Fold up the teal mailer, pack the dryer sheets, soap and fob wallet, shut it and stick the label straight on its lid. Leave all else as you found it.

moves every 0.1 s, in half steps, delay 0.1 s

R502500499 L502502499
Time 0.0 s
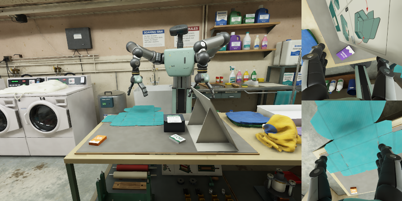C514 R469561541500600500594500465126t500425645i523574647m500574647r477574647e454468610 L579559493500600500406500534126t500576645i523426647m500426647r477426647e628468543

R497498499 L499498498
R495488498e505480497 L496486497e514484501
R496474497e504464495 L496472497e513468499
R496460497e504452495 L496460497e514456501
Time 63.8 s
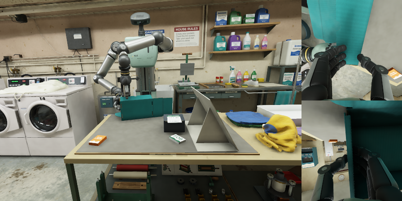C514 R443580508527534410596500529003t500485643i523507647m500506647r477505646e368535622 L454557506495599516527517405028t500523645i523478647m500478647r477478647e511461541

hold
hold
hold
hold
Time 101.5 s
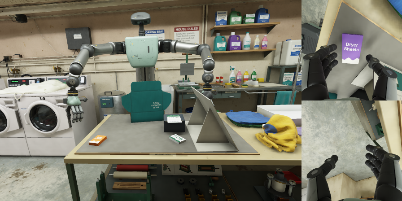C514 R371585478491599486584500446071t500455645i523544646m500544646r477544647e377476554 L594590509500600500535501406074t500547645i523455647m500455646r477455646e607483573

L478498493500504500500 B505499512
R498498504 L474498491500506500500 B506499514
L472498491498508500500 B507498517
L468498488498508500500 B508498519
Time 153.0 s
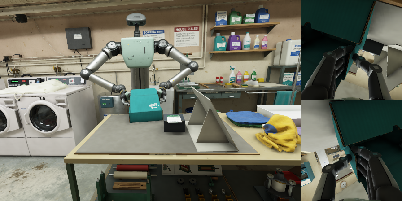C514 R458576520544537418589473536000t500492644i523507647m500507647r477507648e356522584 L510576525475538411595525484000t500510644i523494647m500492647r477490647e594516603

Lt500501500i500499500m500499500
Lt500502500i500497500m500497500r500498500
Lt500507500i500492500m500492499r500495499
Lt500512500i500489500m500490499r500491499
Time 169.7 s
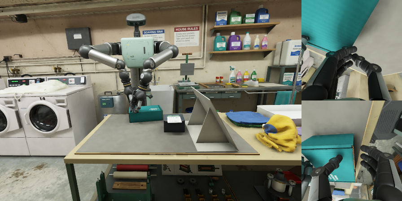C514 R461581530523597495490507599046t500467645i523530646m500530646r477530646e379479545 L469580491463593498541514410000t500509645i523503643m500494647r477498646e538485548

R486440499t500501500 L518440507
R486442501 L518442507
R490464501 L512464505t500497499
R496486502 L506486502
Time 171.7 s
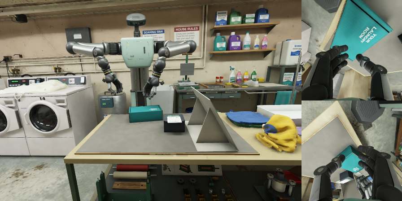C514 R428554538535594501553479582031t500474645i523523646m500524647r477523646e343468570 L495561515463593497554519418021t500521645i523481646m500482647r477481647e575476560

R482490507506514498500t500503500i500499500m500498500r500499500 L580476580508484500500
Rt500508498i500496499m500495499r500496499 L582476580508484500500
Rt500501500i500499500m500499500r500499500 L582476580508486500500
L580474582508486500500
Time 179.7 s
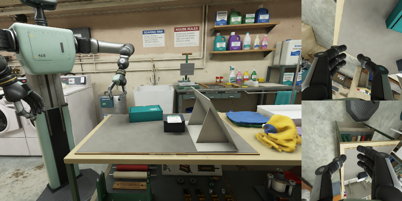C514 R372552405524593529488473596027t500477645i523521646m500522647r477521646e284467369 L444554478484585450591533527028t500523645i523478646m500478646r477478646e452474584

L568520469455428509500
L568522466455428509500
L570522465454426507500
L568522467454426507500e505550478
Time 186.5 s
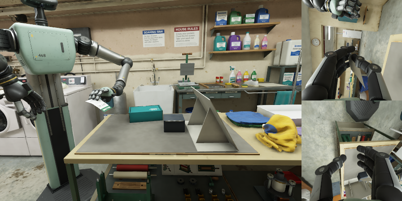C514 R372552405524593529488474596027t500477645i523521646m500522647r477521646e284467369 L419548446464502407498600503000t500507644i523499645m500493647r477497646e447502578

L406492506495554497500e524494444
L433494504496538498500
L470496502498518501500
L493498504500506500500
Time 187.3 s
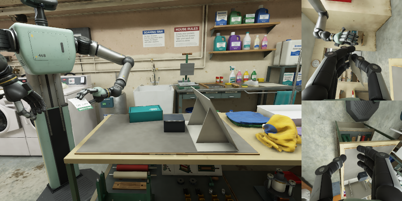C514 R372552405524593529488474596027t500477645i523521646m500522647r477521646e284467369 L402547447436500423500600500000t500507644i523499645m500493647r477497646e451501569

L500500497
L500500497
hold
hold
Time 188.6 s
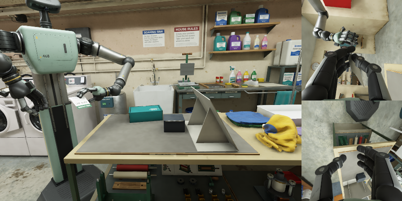C514 R363552421525593528492473596027t500477645i523521646m500522647r477521646e276467386 L396547460432500427500600500000t500507644i523499645m500493647r477497646e451501578

B457538478
B454541476
B452543475
B449546473
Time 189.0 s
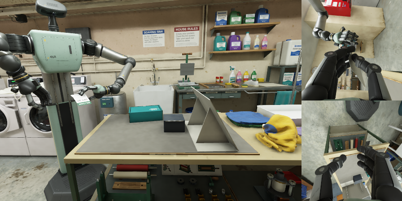C514 R354552444527593526499473596027t500477645i523521646m500522647r477521646e264467414 L389547481427500431500600500000t500507644i523499645m500493647r477498646e452502594

B449546473
B448547472
B447548472
B448547473
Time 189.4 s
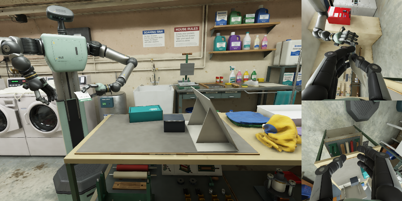C514 R344552472529593523507473596027t500477645i523521646m500522647r477521646e252467449 L382547505422500438500600500000t500507644i523499645m500493647r477498646e454502613

B449546474
B452543475
B455541476
B458538478
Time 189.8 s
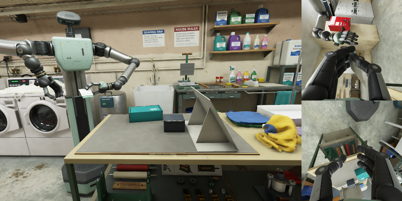C514 R337551500531593521515474595027t500477645i523521646m500522647r477521646e244467484 L378547530417500444500600500000t500507644i523499645m500493647r477498646e458502631

B462533480
B466530482
B472525486
B477520489
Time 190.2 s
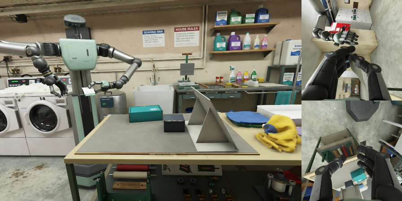C514 R334551520532593519520474594027t500477645i523521646m500522647r477521646e239467512 L376547548414500449500600500000t500507644i523499645m500493647r477498646e463502645

B483515491
B489510493
B494505497
B499503499
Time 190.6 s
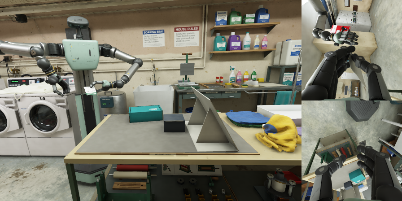C514 R333552529532593518523474594027t500477645i523521646m500522647r477521646e238467525 L376547556413500451500600500000t500507644i523499645m500493647r477498646e465502651

B503507497
B506514494
B508522491
B511528489
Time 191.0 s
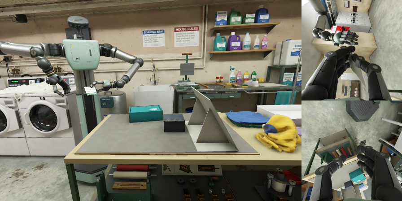C514 R335552529533593518524473593027t500477645i523521646m500522647r477521646e240467527 L378547555412501452500600500000t500507644i523499645m500493647r477498646e468502651

B513534486
B516540484
B518546481
B520549479
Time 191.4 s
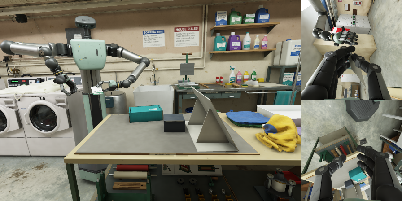C514 R347552531534593516528474592027t500477645i523521646m500522647r477521646e251467532 L392547555410500456500600500000t500507644i523499645m500493647r477498646e484502647

B522554477
B524559476
B525561475
B525563474
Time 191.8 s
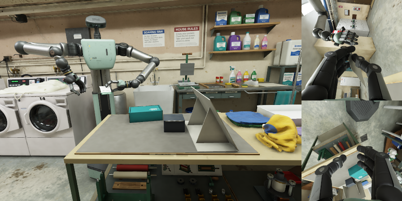C514 R365552533535593514534473590027t500477645i523521646m500522647r477521646e268467541 L411547554407500463500600500000t500507644i523499645m500493647r477498646e509502639

B527566473
B528567472
B528567472
B527566473
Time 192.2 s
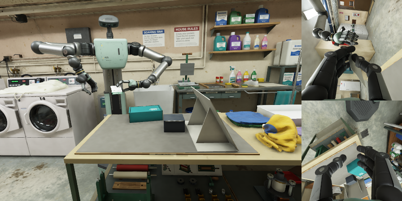C514 R386552533536593511542474587027t500477645i523521646m500522647r477521646e290467549 L434547550404500470500600500000t500507644i523499645m500493647r477498646e538502628

B526565473
B526564474
B525562474
B523557476
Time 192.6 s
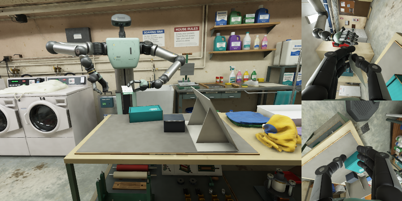C514 R408552532536593508549474583027t500477645i523521646m500522647r477521646e313467555 L457547545402500478500600500000t500507644i523499645m500493647r477498646e567502614

B522554478
B520550480
B518545482
B516541483
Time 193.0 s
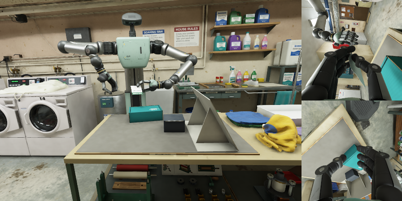C514 R425552529537593506554474580027t500477645i523521646m500522647r477521646e332467559 L475547540401500485500600500000t500507644i523499645m500493647r477498646e589502600

B513533486
Lt500495498m500509496 B511527489
B509521491
B506515493
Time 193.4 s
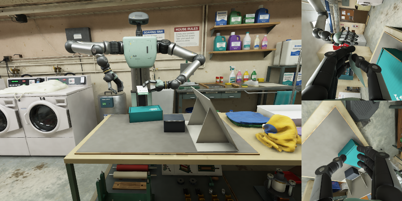C514 R435552527537593504557474578027t500477645i523521646m500522647r477521646e345467561 L485547536401500489500600500000t500508644i523499645m500493647r477498646e603502591

B502508497
hold
hold
hold
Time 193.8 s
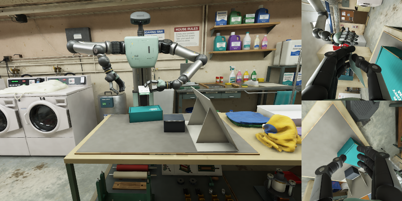C514 R437552527537593504558474577027t500477645i523521646m500522647r477521646e348467562 L488547535401500490500600500000t500508644i523499645m500493647r477498646e607502588

hold
hold
hold
hold
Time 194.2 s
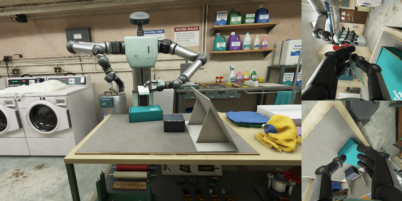C514 R437552527537593504558473577027t500477645i523521646m500522647r477521646e348467562 L487547535401500489500600500000t500508644i523499645m500493647r477498646e607502588

hold
hold
hold
R533508475499482506500 L497526475
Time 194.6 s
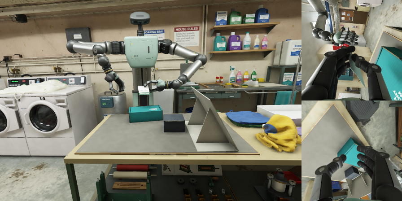C514 R437552527537593504558474577027t500477645i523521646m500522647r477521646e348467562 L487547535401500489500600500000t500508644i523499645m500493647r477498646e607502588

R566520447501464512500 L493554449
R582526432502458516500 L492566439
R581524434500456516500 L496566445504500500500
R577520442500458514500 L497558470510500501500
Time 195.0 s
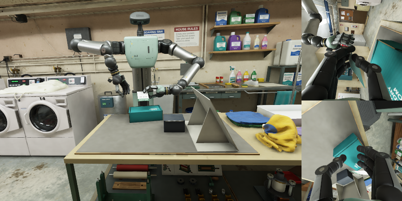C514 R450556516527595513539477589027t500477645i523521646m500522647r477521646e365467544 L486558524401500490500600501000t500508644i523499645m500493647r477498646e600508583

R576520446500458514500 L497550492518500502500
R574520446499458514500e659486445 L498534502536498504500
R575522442498458516500e673484458 L500520504554498504500
R575522440498458516500e684484475 L502512504560500504500
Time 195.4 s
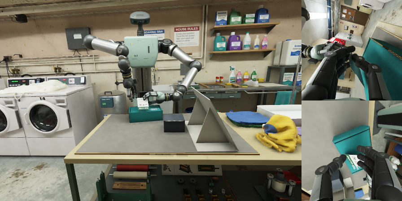C514 R466561503511597520511479597027t500477645i523521646m500522647r477521646e396465529 L485568521401500489497598521000t500508644i523499645m500493647r477498646e594515581

R572522443499460514500e684498496 L500510504558500506500
R546508463497476508500e618506507 L500504504536500504500
R515500490498492502500e546502505
Re508498501
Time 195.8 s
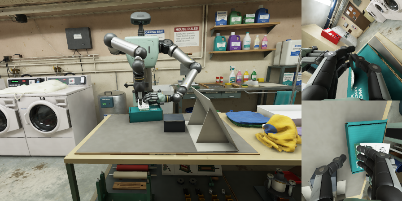C514 R479565493498598521490479597027t500477645i523521646m500522647r477521646e430464527 L486570522401500489494585553000t500508644i523499645m500493647r477498646e593518583

R492500503
L496500502500500500500
hold
hold
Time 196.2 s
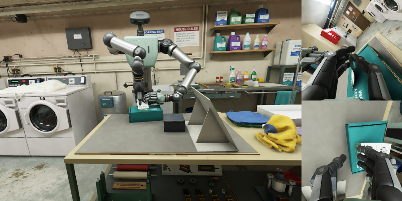C514 R477565493498598521490479597027t500477645i523521646m500522647r477521646e431463527 L485570522401500489494585553000t500508644i523499645m500493647r477498646e593518583

R500498502
hold
hold
L498492500474500497500
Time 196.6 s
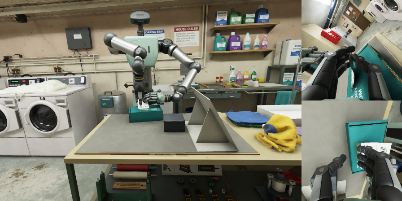C514 R478565493498598521490479597027t500477645i523521646m500522647r477521646e431463527 L486570522401500489494585553000t500508644i523499645m500493647r477498646e593518583

L498486498450500495500
L498484498440498494500
L496486498444500494500
L491492493462508496500
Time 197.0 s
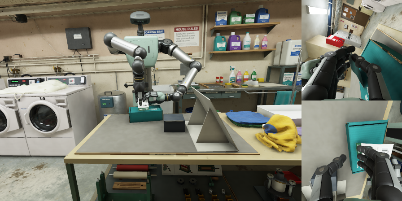C514 R478565493498598521490479597027t500477645i523521646m500522647r477521646e431463527 L485568521401500489497598521000t500508644i523499645m500493647r477498646e593516582

L485496488490514499500
L487504495524512501500
L494510501548506501500
L497512506558502502500e492514501
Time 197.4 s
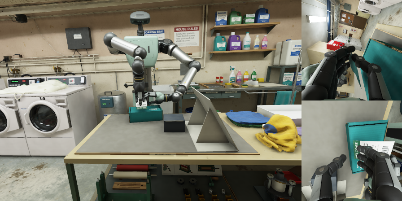C514 R478565493498598521490479597027t500477645i523521646m500522647r477521646e431463527 L483568519400500497499597522000t500508644i523499645m500493647r477498646e590515577

L499510506558500502500e494512503
L500504504536500500500
hold
hold
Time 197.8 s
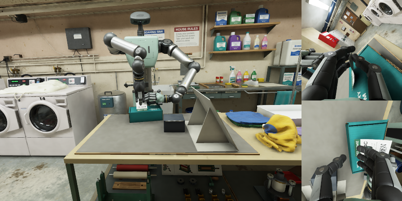C514 R478565493498598521490479597027t500477645i523521646m500522647r477521646e431463527 L484570520400500497498585553000t500508644i523499645m500493647r477498646e589517578

hold
hold
hold
L498498504
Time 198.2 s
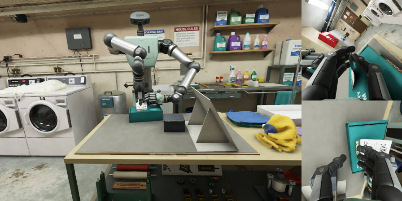C514 R478565493498598521490479597027t500477645i523521646m500522647r477521646e431463527 L483570520400500497498585553000t500508644i523499645m500493647r477498646e589517578

hold
L498498504
hold
hold
R495524508506500501500
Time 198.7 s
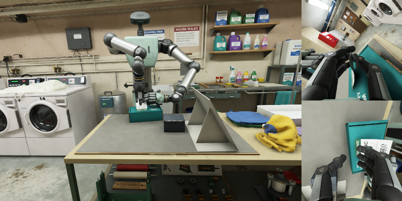C514 R478565493498598521490479597027t500477645i523521646m500522647r477521646e431463527 L483570520400500497498585553000t500508644i523499645m500493647r477498646e590517578

R493548513514498501500
R494558515516498502500
R495554513514500501500 L500498500
R495538512508500501500 L498498496
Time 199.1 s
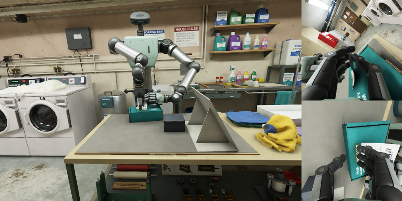C514 R477575495497595530489470595027t500477645i523521646m500522647r477521646e438471528 L483570520400500497498585553000t500508644i523499645m500493647r477498646e590517578

R497522506 L499498492
R496514504 L499498490
R496514504 L499498488
R498514504
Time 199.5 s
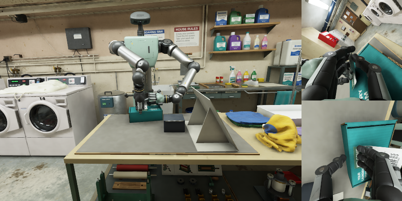C514 R477581495496595532490468594027t500477645i523521646m500522647r477521646e442477529 L484570518400500497498585553000t500508644i523499645m500493647r477498646e589517577

R500514504
R497512506 L498496502
hold
hold
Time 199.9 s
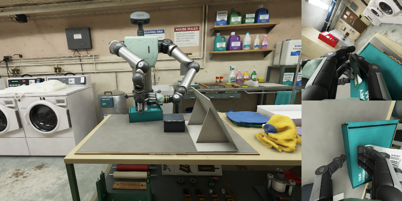C514 R477582495496594533490467594028t500477645i523522646m500523646r477522646e444478530 L484570517400500497498585553000t500508645i523499645m500494647r477500645e588517576

Ri500500501 Lt500496499m500507497
Rr500500501 Lt500499500m500502499
Rm500499501 L498494502t500501500m500499500r500499500
L498492502i500499500
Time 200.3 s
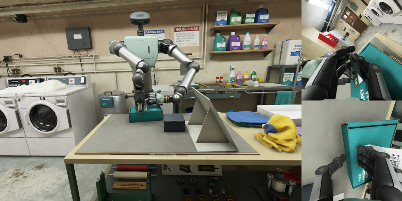C514 R477582495496594533490467594028t500477645i523522646m500523646r477522646e444478530 L484570517400500497498585553000t500509645i523499645m500493647r477500645e588517576

Rm500498500 L498492502t500500499i500498500m500499500r500498500
Rm500498500 L498492502t500500499m500499500r500498500
L498492502t500501499i500496500m500497500r500496500
Lt500505499i500491501m500493500r500490501
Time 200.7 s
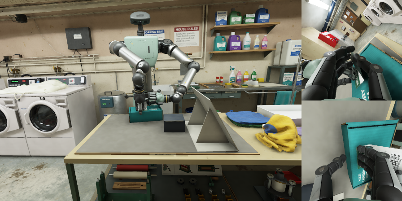C514 R477582495496594533490467594028t500477645i523522646m500523647r477522647e444478530 L484569517400500497498585553002t500512645i523498644m500492647r477498645e588517576

Rr500499500 L498496504t500509499i500487502m500491500r500487502
L497496510t500508499r500489502
Rm500497500 L496496516t500507499i500493501r500493501
Ri500499501 L496496518r500496500
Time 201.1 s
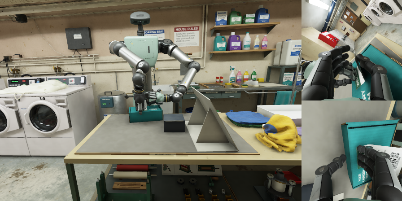C514 R477582495496594533490467594028t500477645i523522646m500523647r477522647e444478530 L484568518400500497498585552020t500522645i523486646m500484647r477486647e589516577

L498496520t500500499i500498500
L497496526502500500500t500498499
L495496532t500496499
L494498536t500495499
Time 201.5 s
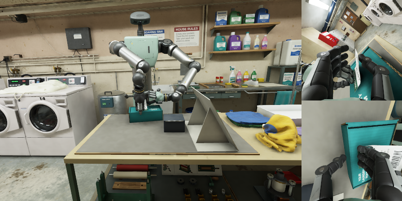C514 R477582495496594533490467594027t500477645i523522647m500522647r477522647e445478530 L483568522400500496498585553025t500525645i523484646m500483647r477483646e591516579

Rm500499500 L496500534t500495499
Ri500500501 L498500522t500496500
Lt500497501
Rm500500501r500501500
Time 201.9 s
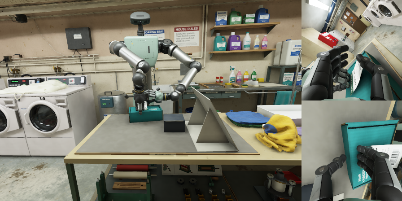C514 R477582496496594533490467594026t500477645i523521647m500521646r477521646e445479530 L483567528400500497498585553019t500520644i523483646m500483647r477483646e593516582

Ri500501501m500501501
L498500502
hold
L498500502
Ri500501501m500501501
L498500500
hold
Rm500502501
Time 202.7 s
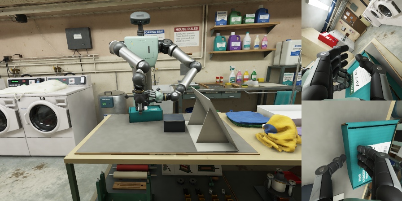C514 R477582495496594533490467594026t500477645i523522647m500521646r477522647e445479530 L483568528400500497498585553018t500519645i523483646m500483647r477483646e593516582

hold
R498504504 L507480513t500503500i500496500m500497500r500497500
R500492504i500501501 L526448535t500507500i500493500m500493500r500493500
R497488510492500499500 L537434546t500510500i500490500m500490500r500490500
R494488517480500498500 L538442542t500512500i500489500m500489500r500489500
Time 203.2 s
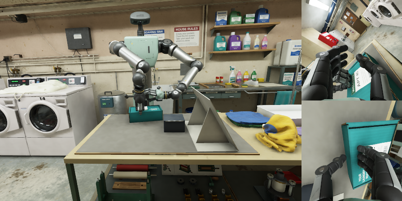C514 R477582495496594533490467594028t500477645i523523647m500522647r477522647e444478530 L485563531400500497498585553023t500521645i523480646m500480647r477481646e598513585

R494488519470500497500i500499499m500499499e398478479 L533456534t500512500i500488500m500488500r500488500e535462526
R496488518464500494500e405484488 L533458530t500512500i500488500m500488500r500488500
R498490522456500495500e412494495 L549452533t500513500i500488500m500488500r500488500
R499490526450500495500e426494498 L568442541t500513500i500488500m500488500r500488500
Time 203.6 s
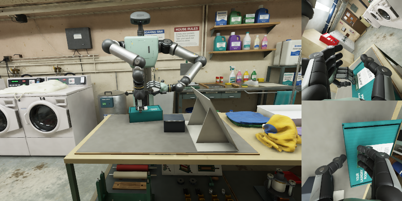C514 R477579498498599514489486598027t500477645i523522647m500522647r477522647e424473526 L493552539400500496498585553049t500534645i523467646m500467647r477467647e608504592

R502494516466500496500 L575436546t500512500i500489500m500489500r500489500
R502500504 L568442543
R498508496498500500500 L541464527
R497510494
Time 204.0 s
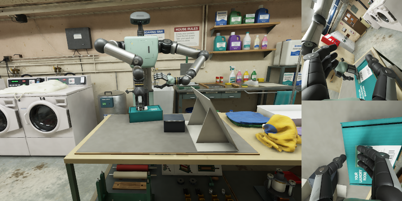C514 R477578501501599489489511599027t500477645i523522647m500522646r477522647e414472526 L509540548400500496498585553075t500547645i523454647m500454647r477454647e618491606

R497510494 L496498500
R496510500
R494510515496500500500
R493508529490500499500r500499501e488498501
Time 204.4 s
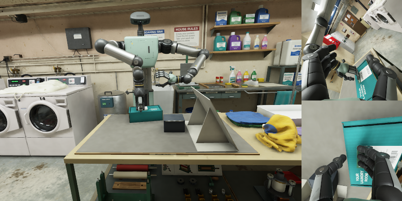C514 R477579500501599490489511599027t500477645i523522646m500521646r477522646e415472526 L510538548400500497498585553078t500548645i523453647m500453647r477453647e618490608

R492506539488498499500m500502501e488494501
R493506544490498499500i500504502m500504502r500504502e490498501
R491506545494500499500i500505502m500505502r500505502e496502500
R491506543i500506502r500506502 Le500506498
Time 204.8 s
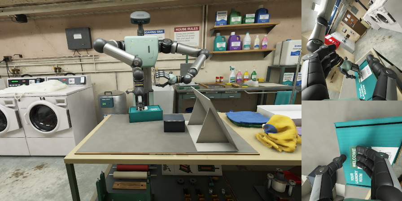C514 R477579506502598482489518598024t500477645i523519645m500519645r477518646e412471526 L510538548400500497498585553078t500549645i523453647m500453647r477453647e618489608

R491506543m500506502r500507502
R493506544i500507502m500507502r500507502
R491506543r500506502
R491506543i500506502
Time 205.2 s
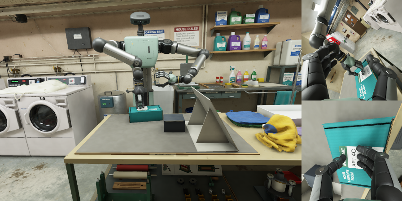C514 R476579514503598481490519598026t500477645i523520646m500520646r477520646e411470526 L510538548400500497498585553078t500549645i523453647m500453647r477453647e618490608

R491506543r500506501
R494504540i500505501m500505501r500506501
R500490514i500505501
R510476485
